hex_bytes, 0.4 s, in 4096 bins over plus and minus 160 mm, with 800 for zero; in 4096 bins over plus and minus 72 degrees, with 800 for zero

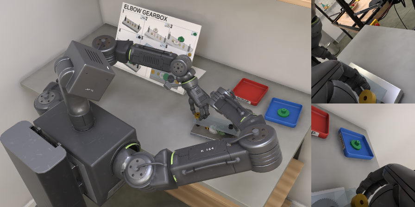R 230 986 889, -2 100 1, 97 2 24, 25, tips 13 21 104, 20 58 105, 5 58 106, -8 35 51, -18 33 46. L 76 985 968, -1 100 0, -66 -1 75, 25, tips 12 -21 105, 20 -58 105, 5 -58 105, -8 -34 55, -18 -33 50. Base. Camera 1909, -6 69 73, 100 8 0

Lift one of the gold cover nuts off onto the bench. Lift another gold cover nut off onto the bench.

7F28047FD7FE7FA90FEE18168487EA7F67EA7F78017D67F18018007EE8008008008098048007F78068EDEE48037AC7DE7F781A7EB7FF81F7EC8008008007FE8007F2800800800
